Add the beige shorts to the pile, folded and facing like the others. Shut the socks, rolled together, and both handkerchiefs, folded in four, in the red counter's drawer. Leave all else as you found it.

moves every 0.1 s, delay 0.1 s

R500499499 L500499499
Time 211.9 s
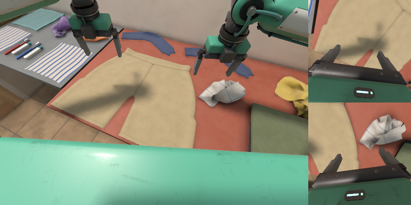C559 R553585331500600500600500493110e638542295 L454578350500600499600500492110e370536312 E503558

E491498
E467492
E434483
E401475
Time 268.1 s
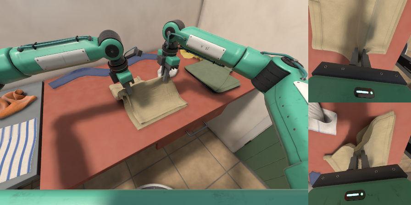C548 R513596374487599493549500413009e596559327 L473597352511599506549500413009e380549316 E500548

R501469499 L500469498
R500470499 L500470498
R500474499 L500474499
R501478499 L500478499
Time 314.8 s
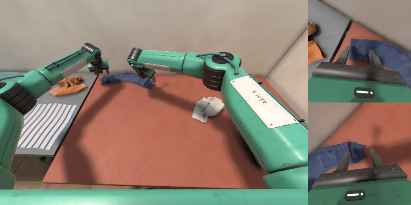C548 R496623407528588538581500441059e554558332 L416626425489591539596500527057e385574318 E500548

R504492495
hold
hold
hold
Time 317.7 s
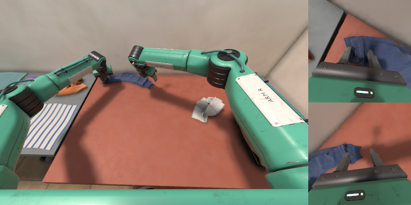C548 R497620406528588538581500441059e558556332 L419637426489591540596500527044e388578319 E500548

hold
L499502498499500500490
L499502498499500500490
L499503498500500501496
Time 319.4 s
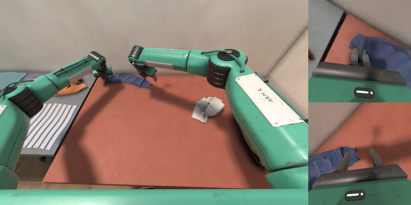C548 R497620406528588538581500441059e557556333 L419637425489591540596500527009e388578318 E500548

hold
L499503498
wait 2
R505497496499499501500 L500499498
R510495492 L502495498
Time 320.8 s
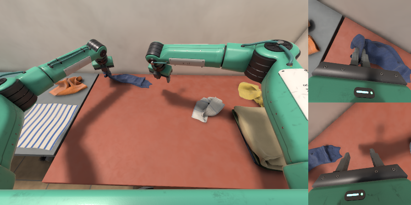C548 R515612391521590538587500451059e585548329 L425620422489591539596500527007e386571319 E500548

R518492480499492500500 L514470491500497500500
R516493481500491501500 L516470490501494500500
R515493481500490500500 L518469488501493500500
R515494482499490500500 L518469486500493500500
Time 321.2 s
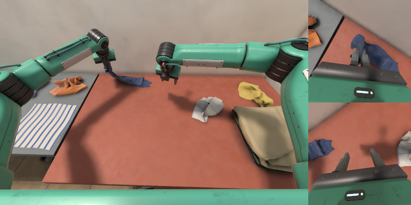C548 R523608383516590540593500462062e598545325 L432608419486591539595500533007e387566320 E500548

R514494482499489500500 L518469485500492500500
R513495482500489500500 L519469484501492501500
R511495482500490500500 L518469482501493501500
R509496483500490500503 L516469482501493500500e507485503
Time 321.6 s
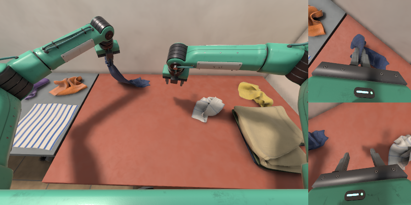C548 R528606376509591541597500478062e608544320 L439595413481590538590500543007e389560322 E500548

R507496483500490500500e509499494 L513469481501493500500e506483503
R505497483500490500500 L510471480500492500500
R502498482500489500500 L505472479500491500500
R500498483500489500500 L502472480500491501500
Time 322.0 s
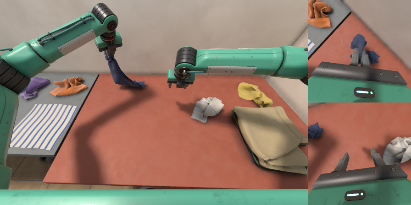C548 R531606369503590542600500493065e616544316 L444583405477590537585500553007e390555322 E500548

R498499483501490500500 L501473478500490501500
R498499483501490501503 L500473477501489501500e502480499
R499499482501490501500 L500473475501489501500e499469495
R498499482501490500500 L500472473500489500500e497465492
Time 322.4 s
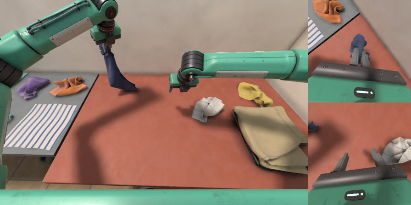C548 R530605362496590543600501509068e621544312 L444571396470589534576500565007e390547322 E500548

R497499483501490500500 L499473472500488500500e498464491
R497500483501489500500 L499475472500488501500e499463489
R497500483501489500500 L499475471500489501500e499463487
R498499483501490500500 L499475469500489500500e499465486
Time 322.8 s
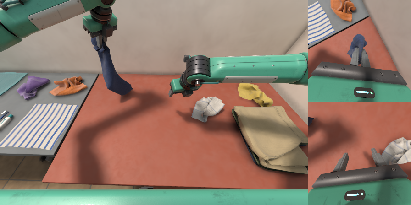C548 R529605355489589544597500524068e625544310 L444560384464589529564500577007e388532317 E500548

R497498484501491501500 L499479471500490500500e500470487
R497499487501493501500 L499483476500491500500e501475489
R498500491501495500500 L499487482500494500500e502481491
R498500493500496500500 L499490488500496501500e502487494
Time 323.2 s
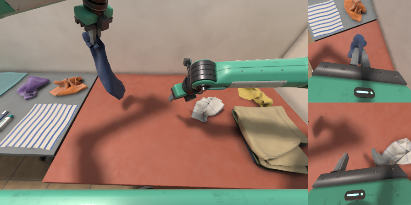C548 R528605349483588544593500536068e628545307 L443552373460588525553500585007e387518311 E500548

L499495493e502494498
L500498497500499500500
hold
L500499499
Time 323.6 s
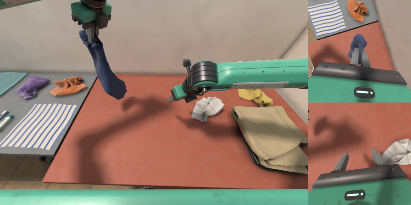C548 R527605348482588543592500538068e628545307 L443550371459588524551500586007e387514309 E500548

hold
hold
R499499498
hold
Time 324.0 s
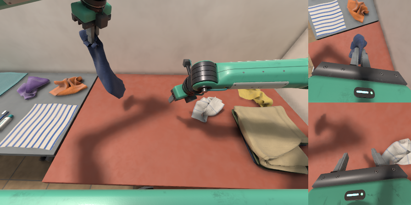C548 R527605348482588543592500538068e628545307 L443550371459588524551500586007e387514309 E500548

hold
hold
hold
hold
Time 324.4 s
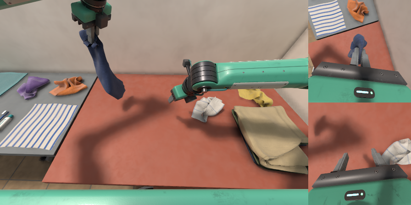C548 R527605348482588543592500538068e628545307 L443550371459588524551500586007e387514309 E500548

R500495499e499495501 L500495498e501497501
R500490499e499489501 L500490498e501491501
R500485499e499485501 L500484498e501486501
R500481498e499482501 L499480499e501483501
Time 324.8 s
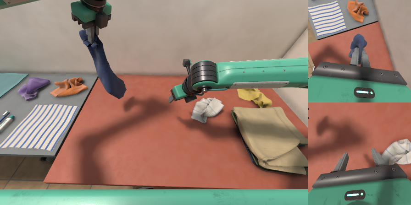C548 R527605348482588543592500538068e628545307 L443550371459588524551500586007e387515309 E500548

R500476499e499479501 L499476499e502480501
R500473499e499478500 L500473499e503478501
R500475499e499480500 L500475499e502479501
R500478499e499481501 L500478498e502481502
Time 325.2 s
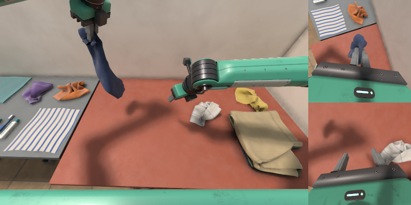C548 R527603348482588543592500538068e628544307 L443548371459588524551500586007e388514309 E500548

R499479499e499481501 L500480499e501481502
R499478499e499479501 L500479499e501480502
R500478499e499479501 L500478499e501479502
R500478499e499479501 L500477498e501479501
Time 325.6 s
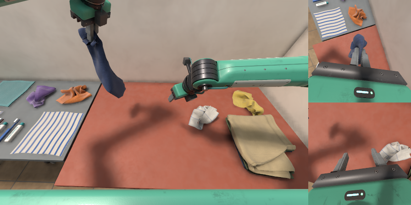C548 R527603347482588543592500538068e628545307 L443548371459588524551500586007e388515309 E500548

R500477499e499479501 L500477498e502479501
R500479499e499481501 L500479498e501481501
R500480499e499481501 L500480499e501481502
R500478499e499479501 L500478499e501480502
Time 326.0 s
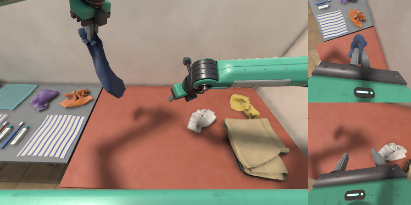C548 R527603348482588543592500538068e628545307 L443548371459588524551500586007e388514309 E500548

R500476499e499478501 L500476499e502478501
R500479498e499480501 L500478498e501480501
R500479498e499480501 L500478498e501480502
R500478499e499479501 L499478499e501479502
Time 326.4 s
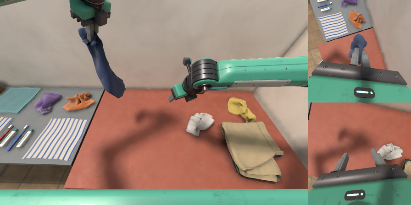C548 R527604347482588543592500538068e628545307 L443548371459588524551500586007e388515309 E500548

R500478499e499479501 L499479499e501479501
R500482499e499482501 L500482498e501481502
R500486499e499486502 L500486498e501485502
R500492499e499492501 L500492499e501492502
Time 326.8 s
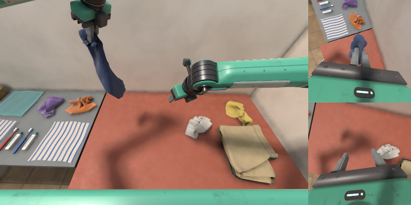C548 R527605348482588543592500538068e628545307 L443550371459588524551500586007e388515309 E500548

L500497499
hold
hold
hold
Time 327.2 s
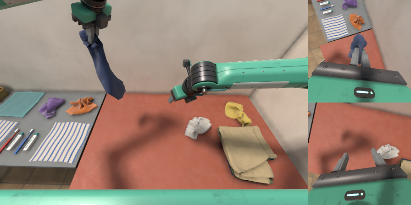C548 R527605348482588543592500538068e628544307 L443550371459588524551500586007e387514309 E500548

hold
hold
hold
hold
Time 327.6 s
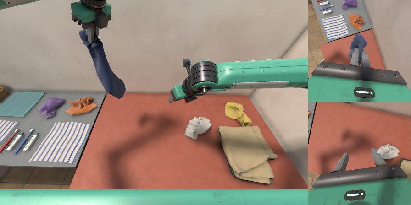C548 R527605348482588543592500538068e628544307 L443550371459588524551500586007e387514309 E500548

hold
hold
hold
hold
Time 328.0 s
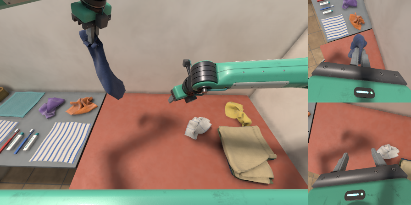C548 R527605348482588543592500538068e628544307 L443550371459588524551500586007e387514309 E500548

hold
hold
hold
hold
hold
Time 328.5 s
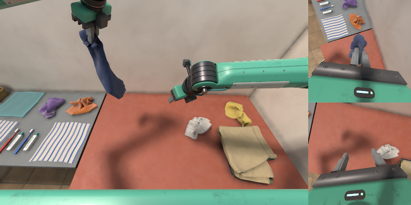C548 R527605348482588543592500538068e628544307 L443550371459588524551500586007e387514309 E500548

hold
hold
hold
R498500499500499500500
R495501500501498501500
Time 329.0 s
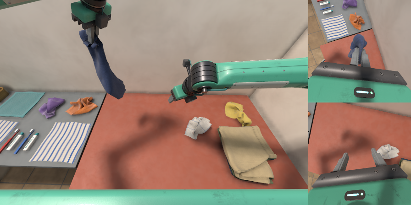C548 R527605348482588543592500539068e628544307 L443550371459588524551500586007e387514309 E500548

R490503501501496503500
R484505502501494505500e496516505
R479507504502492506500e496520506
R475509504503491508500e495524506
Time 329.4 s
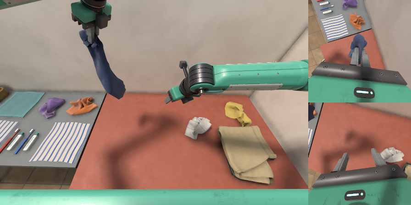C548 R522607349474587543589504545068e627548308 L443550371459588524551500586007e387514309 E500548

R471510504504489509500e495529506
R467510504505488511500e494534505
R465511504506487512500e494537504
R465511503507487513500e493540502
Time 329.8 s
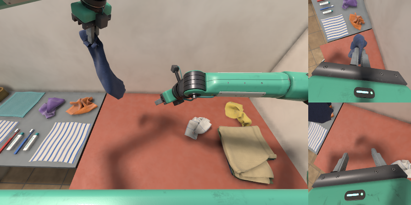C548 R509612351456579542579513559068e625559310 L443550371459588524551500586007e387514309 E500548

R464510503508487514500e493542500
R465510501509487514500e493546497
R466510500511488515500e492548494
R469509499512489516500e492549490
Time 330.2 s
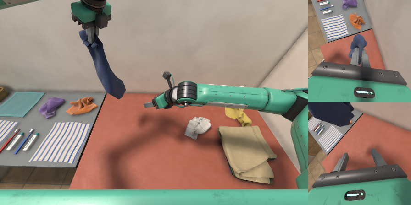C548 R494616353433563540563519576068e622577311 L443550371459588524551500586007e387514309 E500548

R473508498512490515500e491547488
R476509497513492514500e491548485
R480509496514494514500e491547481
R484509495514495513500e491545478
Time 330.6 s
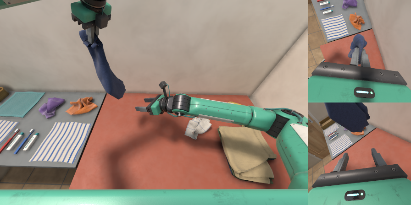C548 R482620353417540539548516586068e618597306 L443550371459588524551500586007e387514309 E500548

R489509494513496512500e492541477
R493510494512497511500e492537476
R495510493512498510500e492534476
R497509493512500509500e493529477
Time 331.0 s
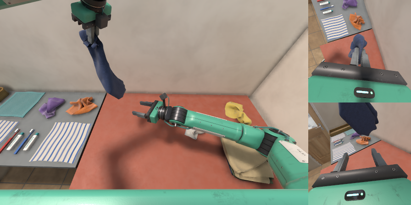C548 R478625351410517539541506591068e615615296 L443550371459588524551500586007e387514309 E500548

R499510492510501507500e493526478
R500509492509500506500e494521480
R500508493507500505500
R501507494506501503500
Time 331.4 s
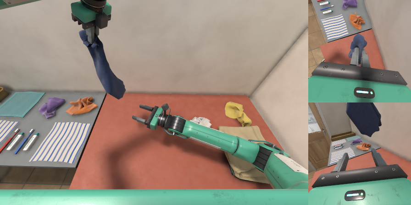C548 R477629348409502541541496591068e612627286 L443550371459588524551500586007e388514309 E500548

R501504495504501502500
R501503496503501501500
hold
hold
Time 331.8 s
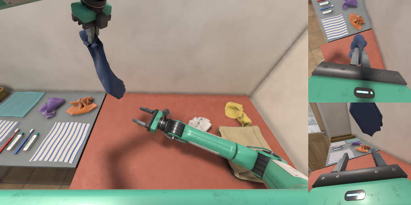C548 R478631347409497542542492590068e610631281 L443550371459588524551500586007e388514309 E500548

hold
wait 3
R501503500499500498500
R502514503497502494500
R506527507494505487500
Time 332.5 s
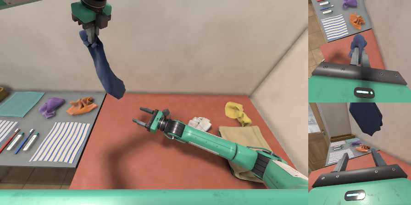C548 R478632347409498542542492590068e611631281 L443550371459588524551500586007e388514309 E500548

R510537508492507482500
R514540508491508479500
R516538505491507480500
R516530503493506484500
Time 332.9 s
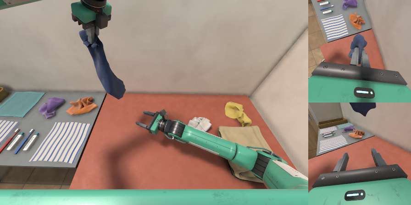C548 R482647351417524549549491587068e610632280 L443550371459588524551500586007e388514309 E500548

R512519501495504489500
R505508499
R501501499
hold
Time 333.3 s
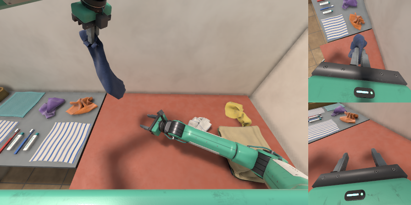C548 R486656352425541551552490585068e611631281 L443550371459588524551500586007e388514309 E500548

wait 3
L501500499500501500500
L501501499500502500500e501496498
L502502499500504500500e501493496
L503502499501506500500e500493496
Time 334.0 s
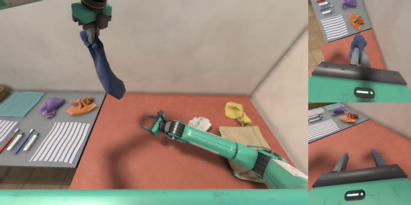C548 R486656352425542551552490585068e611631281 L443551371460588524552501585007e388513308 E500548

L504504499501508500500e499493495
L504506500500509500500e500491494
L505506500500510500500e499497497
L506507500500512500500e496503499
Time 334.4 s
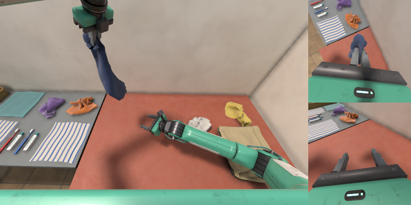C548 R486656352425541551552490585068e611631281 L445553372463588529561500579007e387510306 E500548

L506508501500513500500
L506508501500513500500
L507509500500513500500
L507509500500513500500
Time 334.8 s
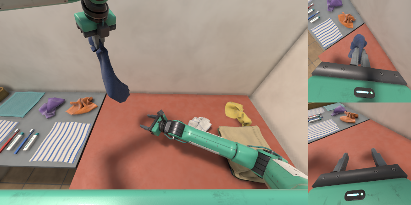C548 R486656352425541551552490585068e611631281 L447556372469588535575500566007e385511305 E500548

L507508500500513499500
L507508501501513499500
L507508500501513500500
L506508500500513500500
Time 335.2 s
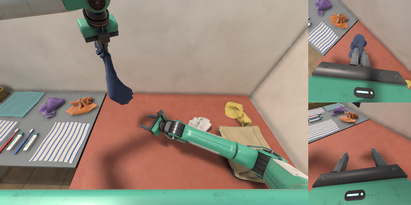C548 R486656352425541551552490585068e611631281 L450561373477588541586499550007e382515305 E500548

L507508500500513500500
L508509500500513500500
L507509500500513500500
L507508501500513500500
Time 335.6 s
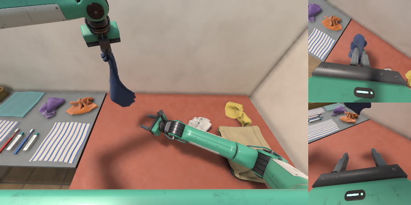C548 R486656352425541551552490585068e611631281 L453565374485588545595500533007e380518306 E500548

L508508500500513500500
L508509500500513500500
L508509500501513500500
L507509500501513500500
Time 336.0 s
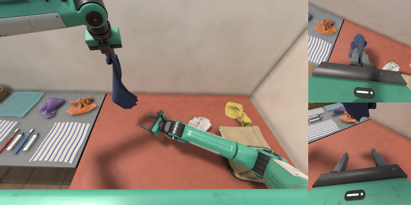C548 R486656352425541551552490585068e611631281 L456569374494588546599500514007e377522306 E500548

L507508500500513500500
L508508500500513500500
L509509500500513500500
L509509500500513500500
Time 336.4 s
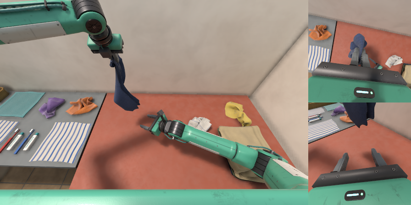C548 R486656352425542551552490585068e611631281 L459573375503588547600500495007e376526306 E500548

L508509500500513500500
L508509500500513500500
L508509500500513500500
L509509500500513500500
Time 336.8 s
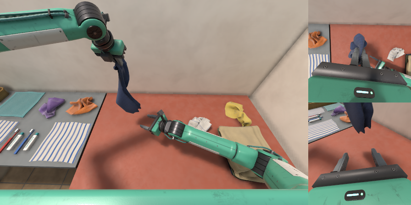C548 R486656352425542551552490585068e611631281 L463577375512588546597500476007e374530307 E500548

L509509500501513500500e500506502
L508509499501513500500
L508509499500513500500
L509510500500513500500
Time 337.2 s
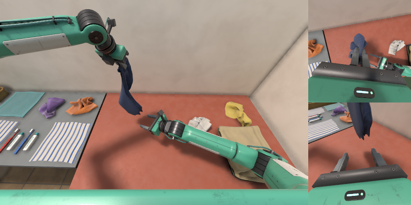C548 R486655352425541551552490585068e611631281 L466582376520588543590500457007e374533307 E500548

L508508500500511500500
L507507499500510500500
L506505499500508500500
L505504499500507500500
